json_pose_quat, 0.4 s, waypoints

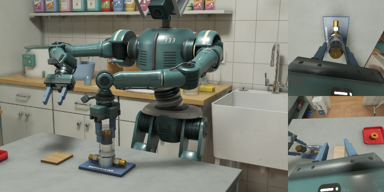R 538 -247 229, 74 21 -64, 26 -96 0, 50. L 536 -11 120, 0 0 -100, -98 20 0, 56. Base. Camera 1613 687 528, -87 -44 -20, -45 89 0
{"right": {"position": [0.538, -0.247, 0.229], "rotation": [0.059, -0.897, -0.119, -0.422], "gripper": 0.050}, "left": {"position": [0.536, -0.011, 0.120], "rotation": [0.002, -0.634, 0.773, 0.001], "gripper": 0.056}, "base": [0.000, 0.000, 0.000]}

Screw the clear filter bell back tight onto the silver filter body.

{"right": {"position": [0.538, -0.247, 0.228]}, "left": {"position": [0.535, -0.011, 0.120], "rotation": [0.002, -0.432, 0.902, 0.001], "gripper": 0.046}}
